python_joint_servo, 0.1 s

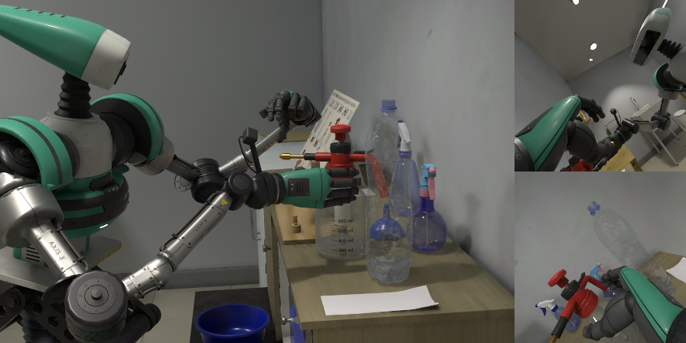R joints 54 22 -52 111 9 -39 120, 568 118 1037, 24 96 -14, 97 -23 7, 83, tips 15 -2 124, 21 96 126, 4 96 125, -12 96 122, -28 97 106. L joints 35 48 9 98 145 -86 -54, 427 242 1118, -1 -87 -50, 1 50 -87, 45, tips 15 -17 124, 24 -76 126, 6 -77 125, -10 -41 66, -21 -39 59. Torso joints 193. Base. Camera 806 -1167 1331, -29 94 -21, 96 28 -5
right.servo_j([0.948, 0.391, -0.901, 1.937, 0.149, -0.678, 2.098])
right.gripper.move(0.083)
right.move_thumb(0.015, -0.002, 0.124)
right.move_index(0.021, 0.096, 0.126)
right.move_middle(0.004, 0.096, 0.125)
right.move_ring(-0.012, 0.096, 0.122)
right.move_little(-0.028, 0.097, 0.106)
left.servo_j([0.614, 0.840, 0.160, 1.717, 2.531, -1.500, -0.941])
left.gripper.move(0.045)
left.move_thumb(0.015, -0.017, 0.124)
left.move_index(0.024, -0.076, 0.126)
left.move_middle(0.006, -0.077, 0.125)
left.move_ring(-0.010, -0.041, 0.066)
left.move_little(-0.021, -0.039, 0.059)
torso.move(0.193)
base.move(0.000, 0.000, 0.000)

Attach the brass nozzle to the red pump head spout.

right.servo_j([0.935, 0.420, -0.891, 1.967, 0.162, -0.678, 2.095])
right.gripper.move(0.084)
right.move_little(-0.028, 0.096, 0.106)
left.servo_j([0.615, 0.840, 0.159, 1.715, 2.531, -1.501, -0.942])
left.move_thumb(0.014, -0.017, 0.124)
left.move_index(0.024, -0.076, 0.125)
left.move_middle(0.007, -0.076, 0.125)
left.move_little(-0.022, -0.039, 0.059)
